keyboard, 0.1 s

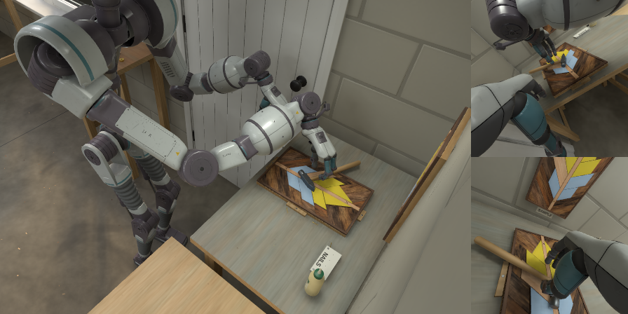R 340 960 854, 3 100 -8, 41 -9 -91, 39, tips 21 28 153, 34 88 154, 9 88 154. L 184 949 1101, 0 100 0, -79 0 61, 85, tips 22 14 152, 22 -130 153, 8 -55 93. Base. Camera 1897, 2 73 69, 100 -3 0

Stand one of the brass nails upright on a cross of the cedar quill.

R> f7 L> x1
